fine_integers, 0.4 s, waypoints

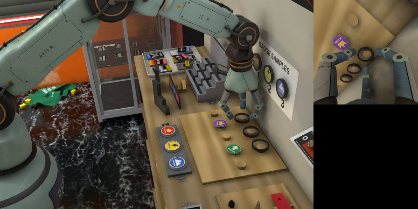R 619 69 44, 6 0 -100, 99 12 6, 54, tips 0 -35 146, 30 17 147, -30 18 146. Base. Camera 315 -736 629, 6 84 -54, 99 -12 -9
61881,6856,4378,20574,23111,666,5415,0,-3547,14633,3038,1715,14676,-3010,1759,14625,0,0,0

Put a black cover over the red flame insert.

61954,6813,2972,20571,23110,670,5407,0,-3615,14645,3036,1701,14687,-3035,1761,14618,21,-27,1
